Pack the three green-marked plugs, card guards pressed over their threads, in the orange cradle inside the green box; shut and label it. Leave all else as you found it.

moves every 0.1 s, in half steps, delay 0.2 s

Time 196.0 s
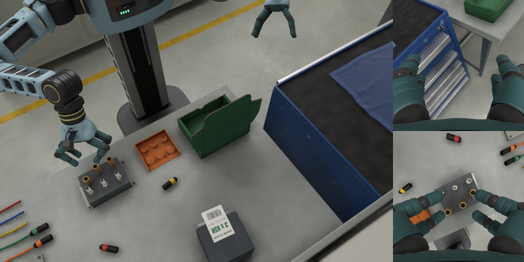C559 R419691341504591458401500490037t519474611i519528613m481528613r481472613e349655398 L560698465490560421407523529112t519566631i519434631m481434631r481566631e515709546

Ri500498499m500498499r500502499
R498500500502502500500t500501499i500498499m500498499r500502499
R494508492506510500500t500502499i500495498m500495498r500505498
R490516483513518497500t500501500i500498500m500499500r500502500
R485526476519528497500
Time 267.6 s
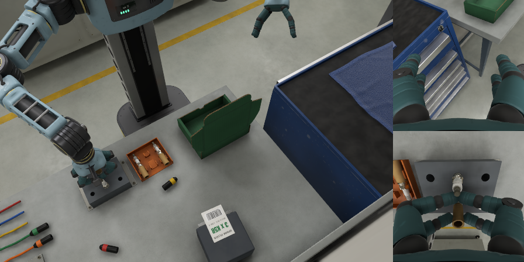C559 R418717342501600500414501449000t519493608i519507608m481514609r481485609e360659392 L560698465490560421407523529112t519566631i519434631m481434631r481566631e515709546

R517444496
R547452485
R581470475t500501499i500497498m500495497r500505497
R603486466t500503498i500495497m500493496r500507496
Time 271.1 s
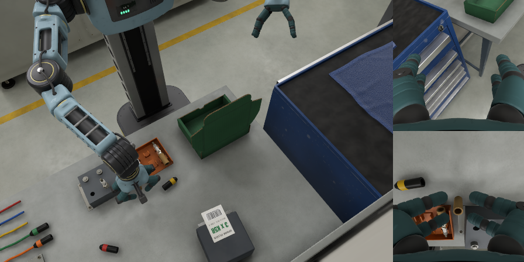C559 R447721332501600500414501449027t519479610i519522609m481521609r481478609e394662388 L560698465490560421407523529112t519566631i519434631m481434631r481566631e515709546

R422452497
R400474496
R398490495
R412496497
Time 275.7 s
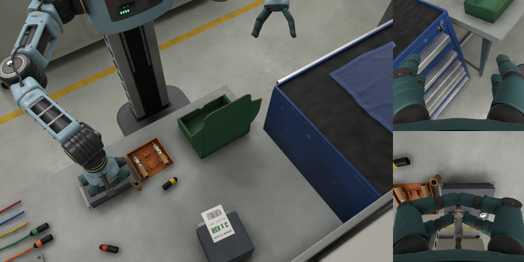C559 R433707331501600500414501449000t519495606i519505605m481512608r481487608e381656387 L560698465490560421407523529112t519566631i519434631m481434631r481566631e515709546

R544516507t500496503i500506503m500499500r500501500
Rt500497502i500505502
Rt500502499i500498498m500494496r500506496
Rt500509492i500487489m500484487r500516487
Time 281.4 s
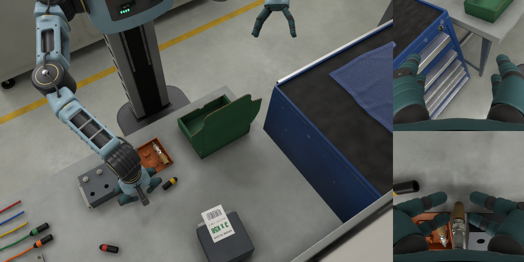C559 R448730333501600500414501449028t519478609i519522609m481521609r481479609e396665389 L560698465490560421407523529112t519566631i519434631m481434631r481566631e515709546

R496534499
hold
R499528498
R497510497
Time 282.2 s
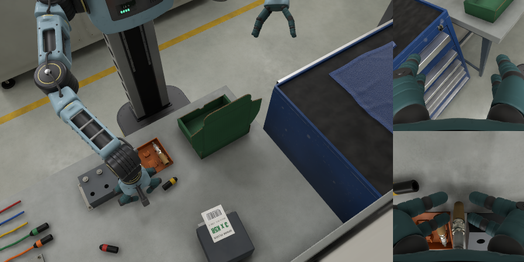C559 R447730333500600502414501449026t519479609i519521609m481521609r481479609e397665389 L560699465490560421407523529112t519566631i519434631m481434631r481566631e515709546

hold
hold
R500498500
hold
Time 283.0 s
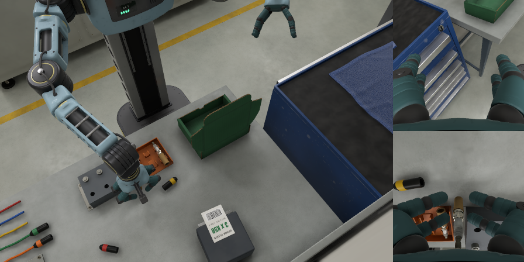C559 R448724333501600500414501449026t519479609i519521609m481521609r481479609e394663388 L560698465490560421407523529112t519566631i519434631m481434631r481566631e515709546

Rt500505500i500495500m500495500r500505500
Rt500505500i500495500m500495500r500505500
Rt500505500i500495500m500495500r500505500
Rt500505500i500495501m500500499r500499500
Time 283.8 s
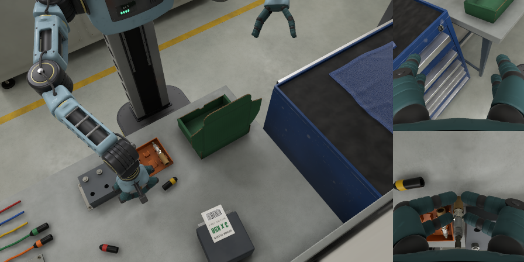C559 R448724333501600500414501449003t519491609i519510609m481515609r481484609e394663388 L560698465490560421407523529112t519566631i519434631m481434631r481566631e515709546

Rt500500499i500499499m500498499r500502499
Rt500500499i500499498m500497499r500503499
R498494501t500501499i500498498m500496499r500504499
R498486501t500502499
R497470503
R498456508496500499500m500497498
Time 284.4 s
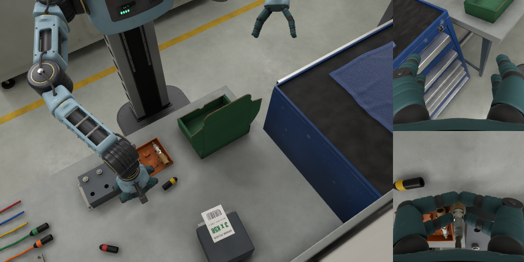C559 R447724333501600500414501449000t519494609i519507609m481514609r481485609e394663388 L560698465490560421407523529112t519566631i519434631m481434631r481566631e515709546

R501456519489500493500
R505468536477498486500r500503498e419484496
R506480549470498480500e401492502
R506488559467498477500
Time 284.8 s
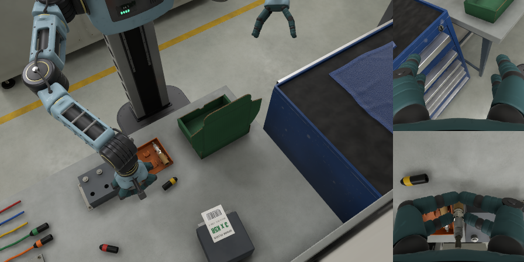C559 R448718334501600498414500449000t519494609i519507609m481514609r481485609e391661387 L560698465490560421407523529112t519566631i519434631m481434631r481566631e515709546

R505490561467498477500
R508490560465498477500
R510492560465498477500
R510490560465498477500
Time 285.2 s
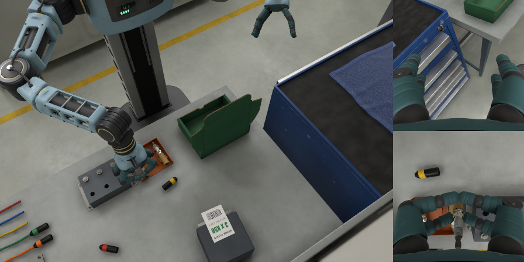C559 R449716342513597478415500448000t519494609i519507609m481514609r481485609e374659388 L560698465490560421407523529112t519566631i519434631m481434631r481566631e515709546

R510490560465498477500
R510492560465496477500
R509492554468496478500
R507492545474498481500
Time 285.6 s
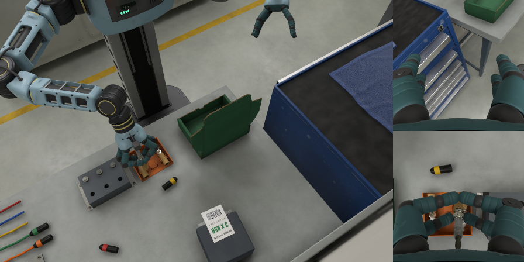C559 R451714350524589461415500447000t519494609i519507609m481514609r481485609e363660391 L560698465490560421407523529112t519566631i519434631m481434631r481566631e515709546

R505494530483498487500
R502498517
hold
hold
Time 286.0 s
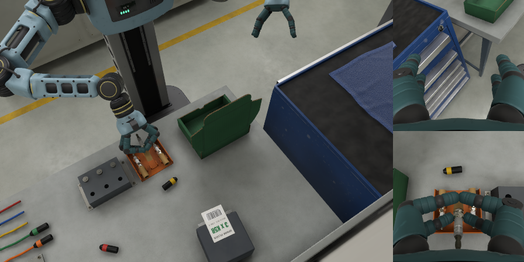C559 R453712359536576445416500446000t519494609i519507609m481514609r481485609e357662394 L560698465490560421407523529112t519566631i519434631m481434631r481566631e515709546

hold
R507512487
R515526473
R521536464
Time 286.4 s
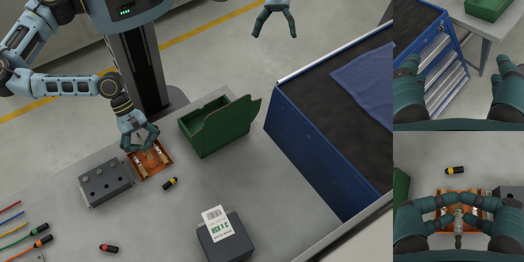C559 R453713359537575444416500446000t519494609i519507609m481514609r481485609e357663394 L560698465490560421407523529112t519566631i519434631m481434631r481566631e515709546

R521538464
R517532475498502500500
R508524485
R500516500t500501499
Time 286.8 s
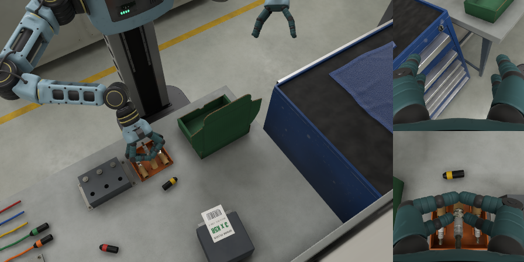C559 R457719353536575444416500446000t519494609i519507609m481514609r481485609e361665393 L560698465490560421407523529112t519566631i519434631m481434631r481566631e515709546

R494512507
R491512512
R491512512
R491512512
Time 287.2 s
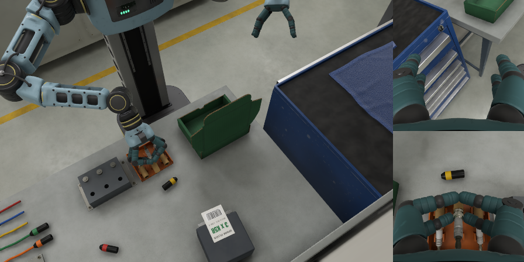C559 R457722353536574443416500446000t519494609i519507609m481514609r481486609e363667392 L560698465490560421407523529112t519566631i519434631m481434631r481566631e515709546

R493512511
R493514511
R493514511
R492514508
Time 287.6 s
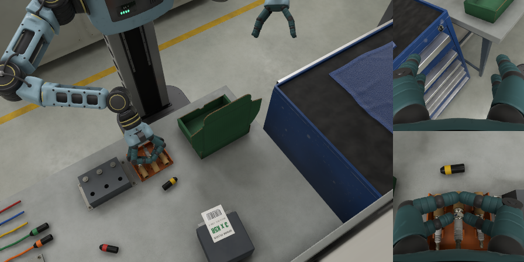C559 R456724355536574443416500446000t519494609i519507609m481514609r481486609e362667393 L560698465490560421407523529112t519566631i519434631m481434631r481566631e515709546

R494512509
R494508507
hold
hold
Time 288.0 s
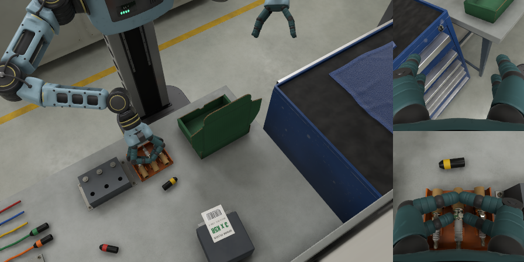C559 R455726356536574443416500446000t519494609i519507609m481514609r481486609e361668393 L560698465490560421407523529112t519566631i519434631m481434631r481566631e515709546

Rt500500499
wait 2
Rt500500499i500500499r500502499
Rt500495500i500505500m500500499r500500499
Rt500489501i500510501m500504500r500497500
Rt500489501i500511501m500504500r500496500
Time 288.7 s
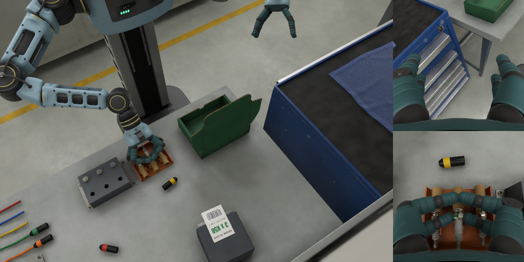C559 R455727356536574443416500446000t519493608i519507609m481514609r481485609e361668393 L560698465490560421407523529112t519566631i519434631m481434631r481566631e515709546

Rm500504500
Ri500504500m500502500
hold
hold
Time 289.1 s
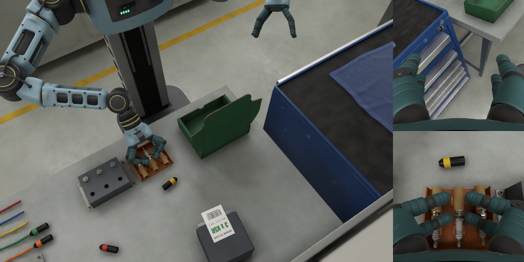C559 R455727356536574443416500446019t519482609i519517609m481518609r481482609e361668393 L560698465490560421407523529112t519566631i519434631m481434631r481566631e515709546

R500488502502500500500
R497468503504500501500
R495456505511500507500
R491454510521500514500
R490460514532500520500e520464486
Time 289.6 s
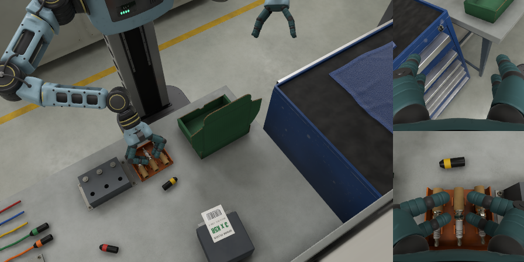C559 R455725356536575444416500446021t519481609i519519609m481519609r481481609e361668393 L560698465490560421407523529112t519566631i519434631m481434631r481566631e515709546

R490464516537500524500
R489466518541498527500
R489468520541498527500
R489470520537500524500
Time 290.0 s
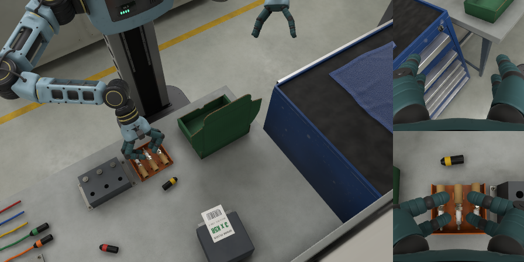C559 R454718358528586456416500446021t519481609i519519609m481519609r481481609e363662392 L560698465490560421407523529112t519566631i519434631m481434631r481566631e515709546

R489472518532500520500
R493478513523500514500
R496488507515500508500
hold
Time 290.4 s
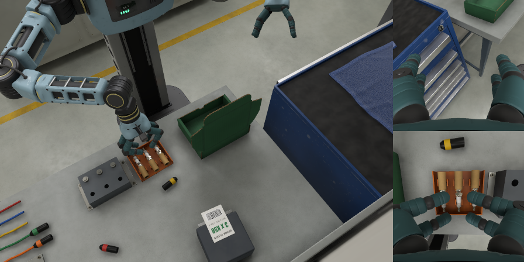C559 R452713362515596477416500446021t519481609i519519609m481519609r481481609e368659390 L560698465490560421407523529112t519566631i519434631m481434631r481566631e515709546

hold
hold
hold
Rt500491508i500509508m500509508r500491508
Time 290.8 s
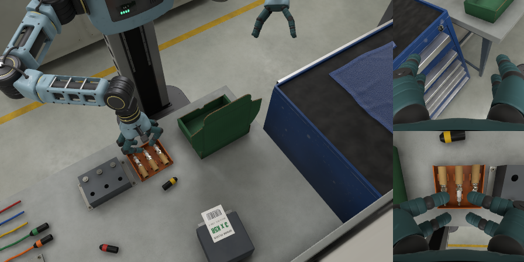C559 R451712363512598483416501446021t519481609i519519609m481519609r481481609e370658389 L560698465490560421407523529112t519566631i519434631m481434631r481566631e515709546

Rt500470517i500534517m500534517r500466517
Rt500449514i500561511m500561511r500439511
Rt500438495i500565495m500565495r500436495
Ri500545487r500455487
Ri500522487m500523487r500477487
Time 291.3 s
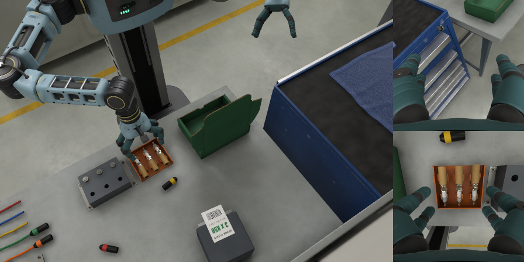C559 R451712363512598483416501446104t519440627i519561627m481561627r481439627e370658389 L560698465490560421407523529112t519566631i519434631m481434631r481566631e515709546

Rt500491494
hold
Rt500497497
R498500501t500506504i500493504m500493505r500507504
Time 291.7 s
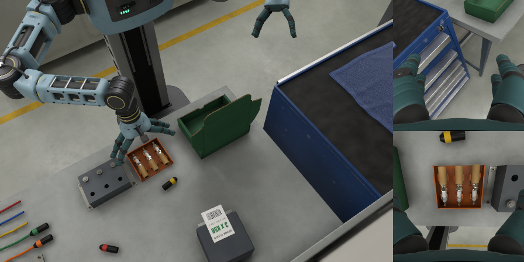C559 R451712363512598483416501446112t519407614i519591615m481594613r481408614e370658389 L560698465490560421407523529112t519566631i519434631m481434631r481566631e515709546

R501508504t500513509i500487509m500487509r500513509
R505516505500500502500t500513508i500487508m500487508r500513508
R506524508t500512508i500488507m500487508r500512508
R507526506t500510506i500492505m500489507r500510506
R503528505i500494504m500493505
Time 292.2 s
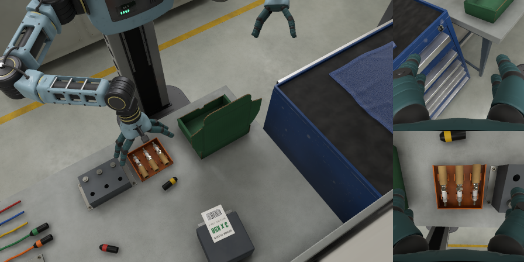C559 R452713363511598483416500446112t519418621i519581622m481584620r481418621e370659389 L560698465490560421407523529112t519566631i519434631m481434631r481566631e515709546

R500528502t500505503i500496503m500495503r500505503
R496528501t500502501i500496502m500496502r500504502
R492530498t500510504i500484505m500485506r500516506
R492530498t500503501i500494502m500495502r500505502
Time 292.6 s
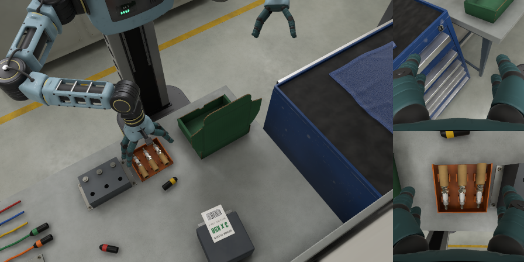C559 R453718364511598483416500446112t519428627i519572628m481574626r481427627e372660389 L560698465490560421407523529112t519566631i519434631m481434631r481566631e515709546

R492530498t500509503i500487504m500487504r500513504
R492528498t500495498i500508497m500505498r500493497
R494526499t500495498r500492497
R496524499
